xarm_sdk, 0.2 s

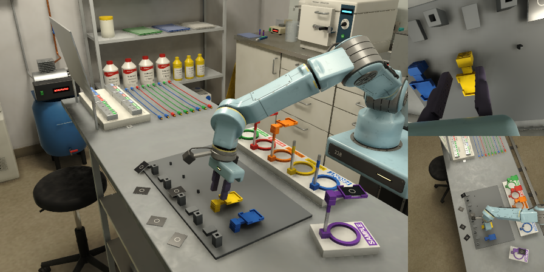R 717 -4 66, 23 0 -97, 1 -100 0, 36. Base. Camera 1141 680 612, -45 -78 -44, -87 50 -1
arm.set_servo_cartesian([717.5, -3.8, 65.8, -179.8, -13.0, 0.3])
arm.set_gripper_position(427)
base.move(0.0, 0.0, 0.0)

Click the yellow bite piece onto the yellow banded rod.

arm.set_servo_cartesian([726.6, -0.5, 58.7, -180.0, -13.8, 0.3])
